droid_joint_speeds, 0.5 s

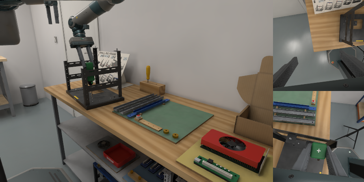R joints 97 18 -115 124 -89 92 18, 428 -150 1046, -3 -44 -90, -100 6 0, 42. L joints 109 68 -81 116 -72 110 -128, 473 400 1306, 0 0 -100, 0 -100 0, 128. Torso joints 862. Base. Camera -76 -1058 1219, 67 68 -31, 71 -70 0

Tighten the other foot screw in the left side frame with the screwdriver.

[0.09, -0.36, 0.09, 0.03, -0.20, 0.02, -0.56, 0.75, 0.00, 0.00, 0.00, 0.00, 0.00, 0.00, 0.00, 0.00, 0.002, 0.000, 0.000, 0.000]
